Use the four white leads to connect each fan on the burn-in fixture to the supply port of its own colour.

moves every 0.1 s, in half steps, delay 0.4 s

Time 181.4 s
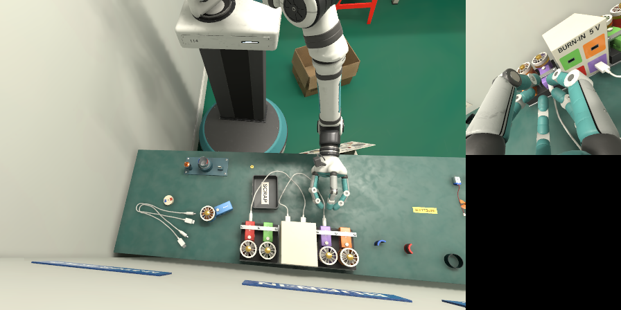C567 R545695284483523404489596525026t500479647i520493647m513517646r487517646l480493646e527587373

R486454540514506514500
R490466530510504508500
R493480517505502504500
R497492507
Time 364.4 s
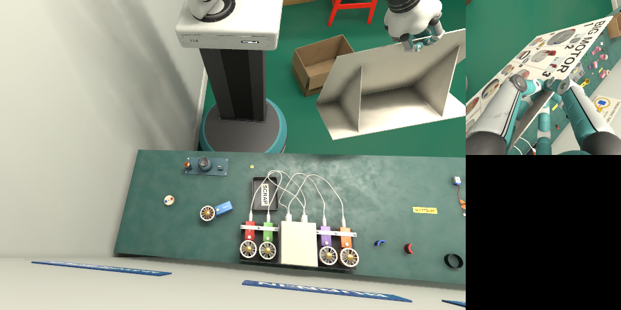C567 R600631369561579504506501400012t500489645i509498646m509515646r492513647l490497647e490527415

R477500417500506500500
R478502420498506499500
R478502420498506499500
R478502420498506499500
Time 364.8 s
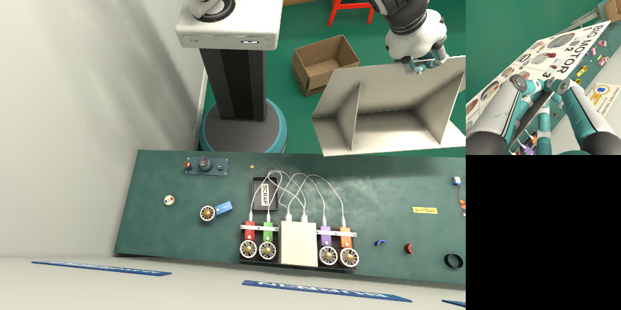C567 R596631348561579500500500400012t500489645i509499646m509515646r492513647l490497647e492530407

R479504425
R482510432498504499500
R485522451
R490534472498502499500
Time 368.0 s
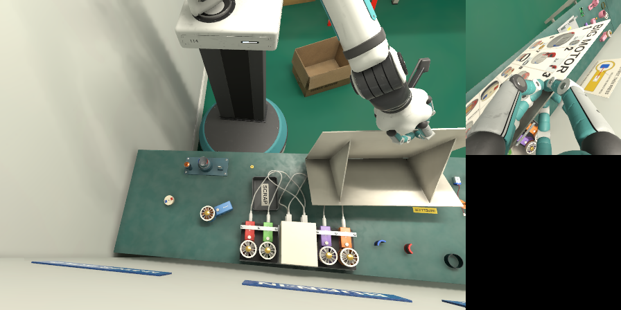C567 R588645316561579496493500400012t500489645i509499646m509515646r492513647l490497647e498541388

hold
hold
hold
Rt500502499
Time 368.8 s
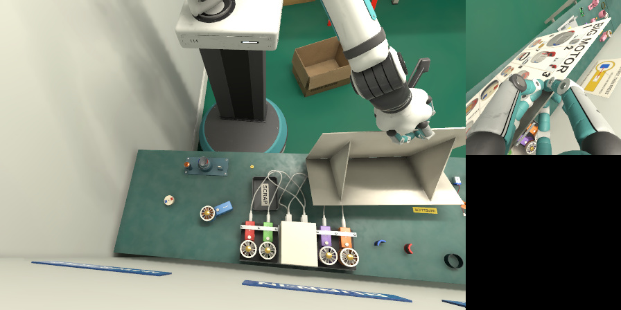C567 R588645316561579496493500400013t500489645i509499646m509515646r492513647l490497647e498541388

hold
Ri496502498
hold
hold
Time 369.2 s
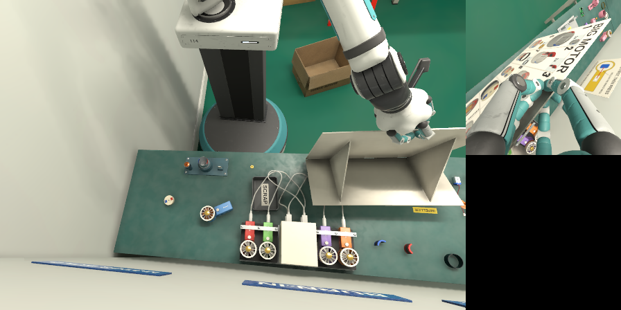C567 R588645316561579496493500400013t500489645i509499646m509515646r492513647l490497647e498541388

R498500510500502500500
R497504514500504500500
R497514512
R498520506
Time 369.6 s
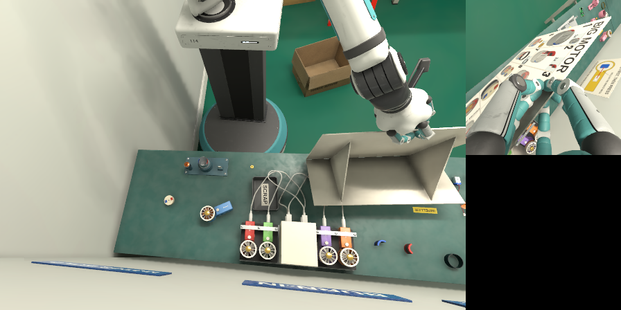C567 R588645316561579496493500400013t500489645i509499646m509515646r492513647l490497647e498541388

R499522502
R497514501
R497506503
hold
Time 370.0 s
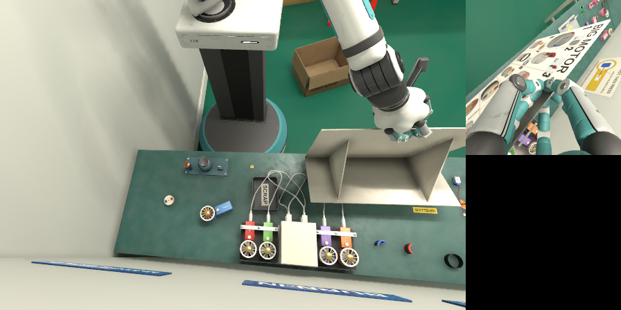C567 R588648317561579495492500400013t500489645i509499646m509515646r492513647l490497647e499541388

hold
hold
hold
R496498505
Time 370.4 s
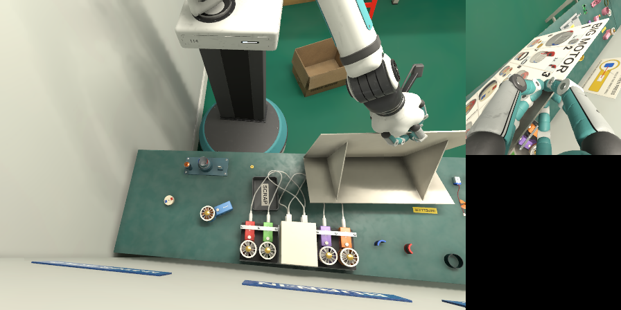C567 R588651317561579495492500400013t500489645i509499647m509515646r493513647l490497647e499542387

hold
hold
hold
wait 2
Rt500498500i500500499m500497499r501496498l500502499
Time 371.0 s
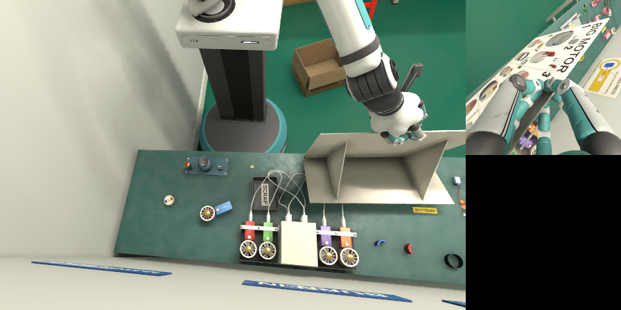C567 R588651317561579495491500400013t500489645i509499647m509515646r493513647l490497647e499542387

Rt500491501i507498500m502500500r497501499l493500500
Rt500486501i512496500m504503500r495504499l487498500
Rt500488501i513496501r494505500l486498501
Ri509497501m504503501r495504500l488497501
Rt500499500i504498500l495498500
Rm502501500r499501500l500499500
Ri500499500
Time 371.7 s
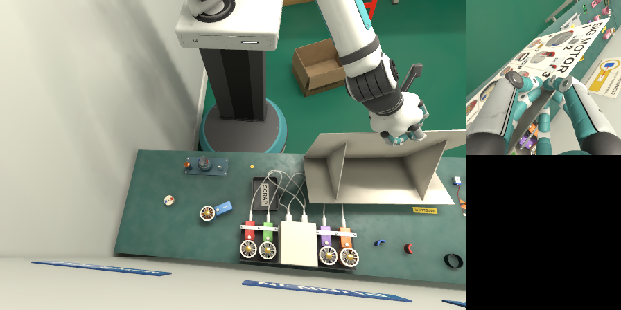C567 R588651317561579495491500400023t500479646i516496646m511516646r490515646l483496646e499542387

Rt500501500i499500500l502500500
R498498499t500501501m501499500
R498498484t500501501i499500500m500498500
R496500466500498500500
R497502464503496499500t500501500m500498500l501499500
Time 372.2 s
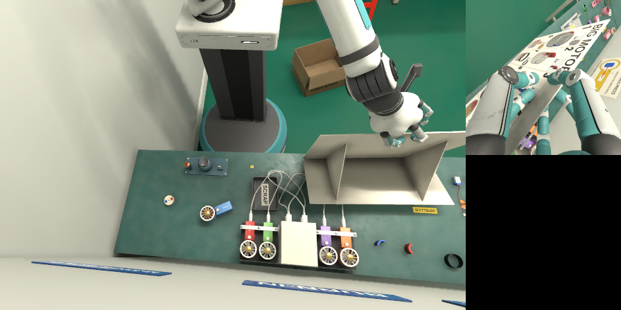C567 R588651317561579495491500400031t500476646i522493647m514520647r487518646l477494647e499542387

R497502471507498499500t500501500
R497502475510500497500t500501500m500498499
R496502477510500497500
R494504476511500500500
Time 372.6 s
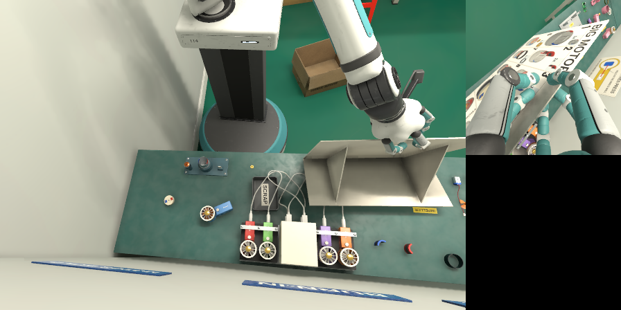C567 R588651312561579496493500400030t500477647i521494647m514519647r487518646l478494647e500544385

R494504476511500500500m499498499
R496506477509500499500m499499500
R496506477509500499500m499500500
R496506477510500497500
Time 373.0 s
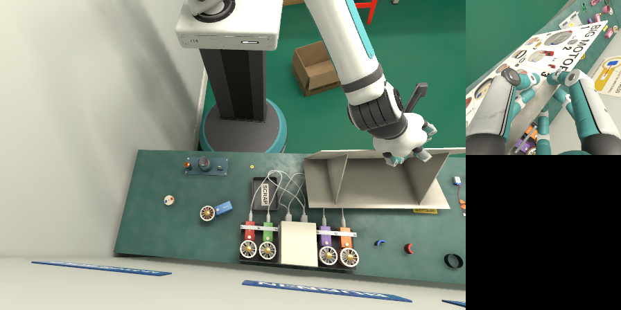C567 R587652306562578502493508401029t500478647i521493647m514518646r487518646l479493647e501549379

R496506477512500498500m500501500
R496506477511500500500
R496506477509502499500
R496508477510500497500
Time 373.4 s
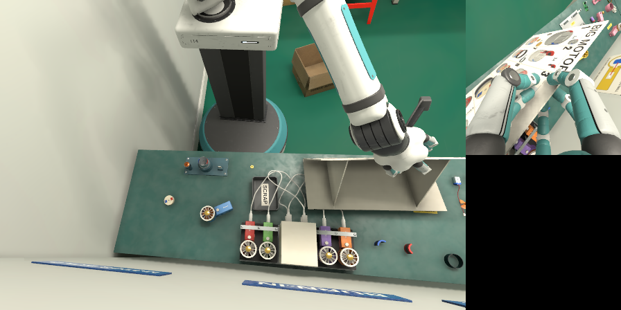C567 R587654301562578508493516401028t500478647i521493647m513517646r487518646l479493647e501555373

R496508479510500497500
R496506488
hold
R497496503500500500500l500501500
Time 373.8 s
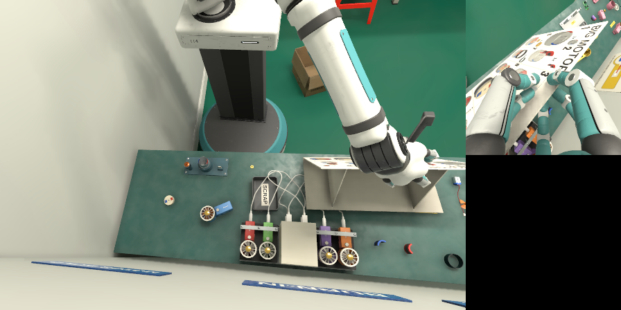C567 R587656295563576515493525403029t500478647i521493647m513518646r487518646l479493647e502564366

hold
hold
R498476495
R497452490
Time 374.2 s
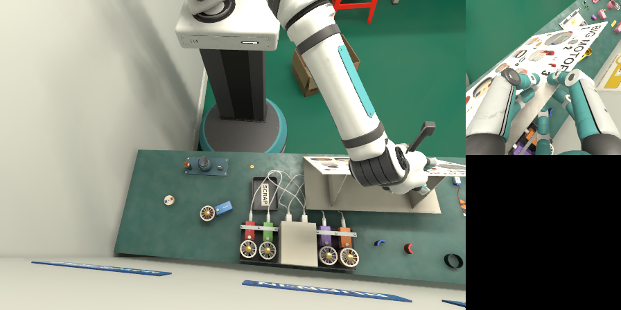C567 R586657293563576517493527404029t500478647i521493647m513518646r487518646l479493647e502567364

R491432490498500499500
R483422495496500499500
R469416507494500498500
R458418524494498498500
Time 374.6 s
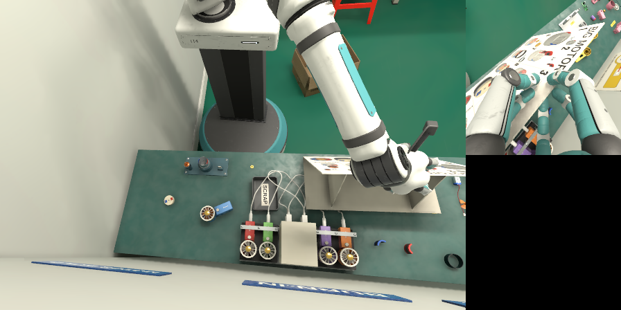C567 R586653291563576517493527404029t500478647i521493647m513518646r487518646l479493647e502566365

R444434542
R436456558
R434478566502500501500
R437492565506500502500
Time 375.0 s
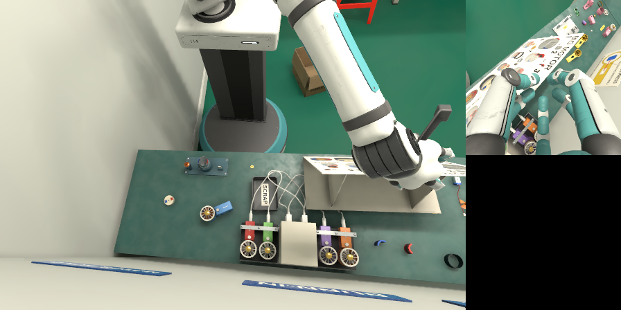C567 R582638291564576515493524403029t500478647i521493647m513518646r487518646l479493647e498559368

R445498557506500502500
R454498550504500501500
R465498540504500501500
R473498530
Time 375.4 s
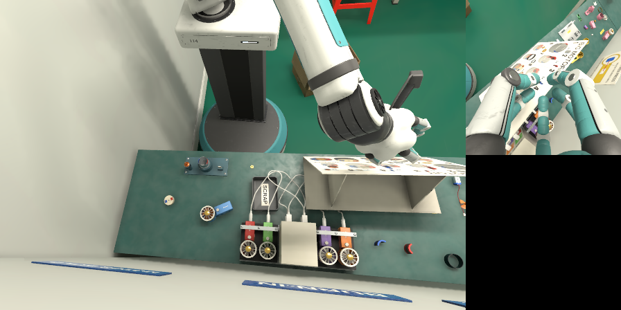C567 R568630303564575515494524403029t500478647i521493647m513518646r487518646l479493647e490544379

R484498517
hold
hold
hold
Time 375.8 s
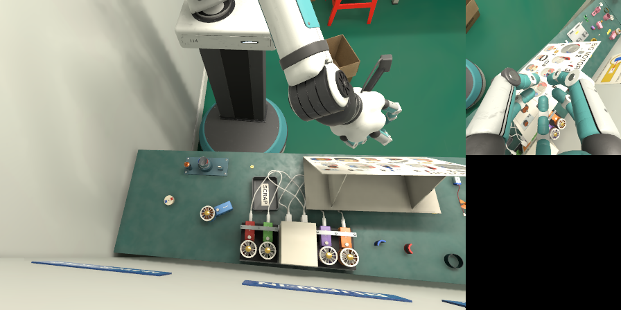C567 R559630313563576516493527404029t500478647i521493647m513518646r487518646l479493647e485537386

R474496507498506506500t500496500i503499500m502503500r498503500l497499500
R449494510498512510500t500493500i507497500m504506500r496506500l493498500
R428492512495516513500t500490500i510496500m506508500r494508500l490497500
R418494512494518515500t500489500i511496500m507509500r494509500l489496500
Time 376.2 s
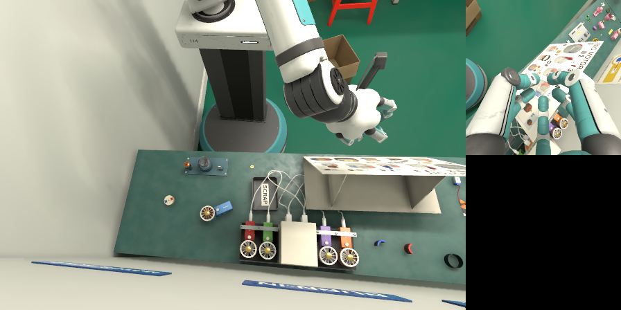C567 R558630314563576517493527404029t500478647i521493647m513518646r487518646l479493647e484536388

R414494515494520515500t500489500i511496500m507510500r493509500l489496500
R412494514493522517500t500489500i511496500m507510500r493510500l489496500
R412494514491522516500t500489500i512496500m507510500r493510500l488496500
R412496514492520514500t500489500i512497500m507510500r493510500l488496500
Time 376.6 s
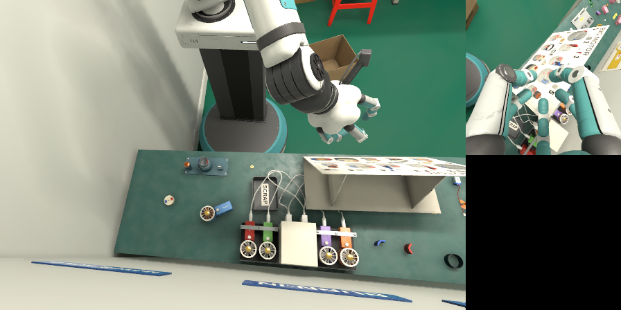C567 R544630315558581508480523405047t500468647i530490646m518525646r481525646l470491646e478530396

R412500510492522514500t500489500i512497500m507510500r493510500l488496500
R412504503491522516500t500489500i511497500m507510500r493510500l489496500
R412508499494522515500t500489500i511496500m507510500r493510500l489496500
R413514495494522515500t500489500i511496500m507509500r493510500l489496500
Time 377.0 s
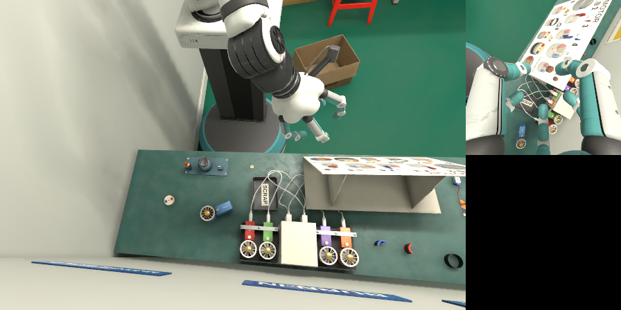C567 R525629318549587494463514408075t500454647i543486647m526537646r473537646l457486647e472525408

R415518492494522515500t500489500i512496500m507509500r493509500l489496500
R416518490495522513500t500488500i512496500m507509500r493509500l488496500
R413518491495522513500t500488500i511496500m507510500r493509500l488497500
R414518489495522513500t500489500i511496500m507510500r493510500l489497500
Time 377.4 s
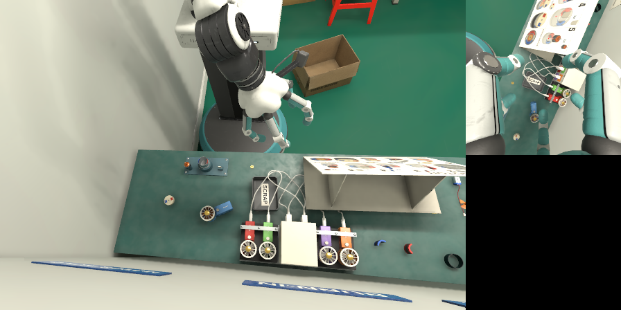C567 R506631317537591482447505415103t500440647i556482647m535548646r465548647l444481647e468523415

R416520490495522513500t500489500i511496500m507510500r493510500l489497500
R416520490495522513500t500489500i511497500m507509500r493510500l489496500
R416520490495522513500t500488500i511497500m507509500r493509500l489496500
R416520490494520510500t500493500i508498500m505507500r495507500l492497500
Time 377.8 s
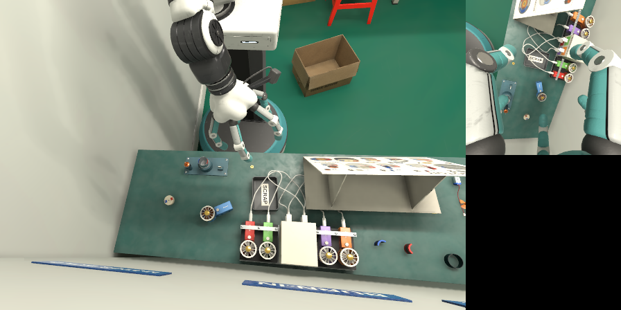C567 R487636314525593473434496425132t500425647i570477647m543560647r457560647l430477647e466523417

R424516491494518510500t500496500
R432514492496516509500
R446510495497512507500
R460508497498508506500
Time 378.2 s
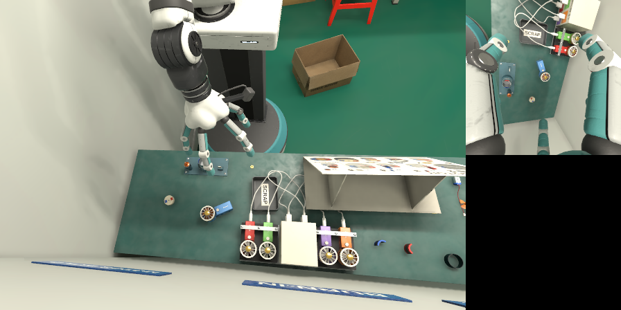C567 R468641310513593467423488437158t500411647i584473647m552572647r448572647l416472647e464523415

R478504500499506504500
hold
hold
hold
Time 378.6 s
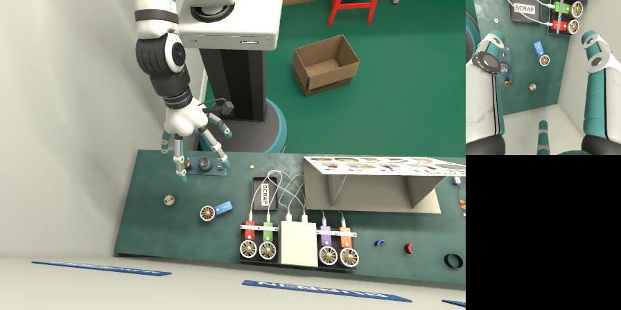C567 R457643309505593464419483444158t500410647i586472647m553573647r447573647l414472647e463524413

hold
hold
hold
hold
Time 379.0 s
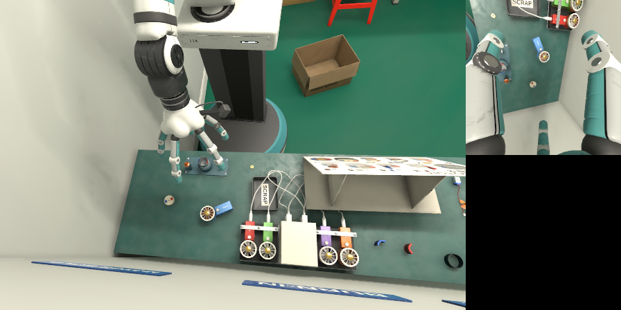C567 R456644308503593464418482446158t500410647i586472647m553573647r447573647l414472647e463524412

hold
hold
hold
hold
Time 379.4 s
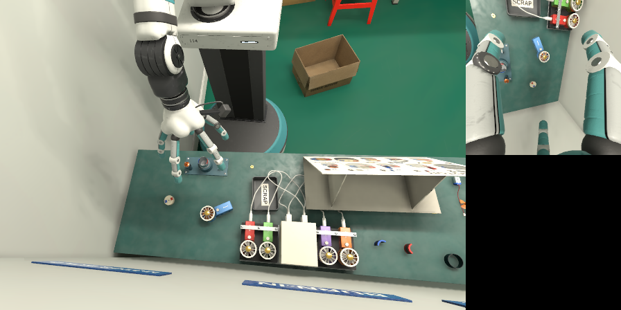C567 R456644308503593464418482446158t500410647i586472647m553573647r447573647l414472647e463524412

hold
hold
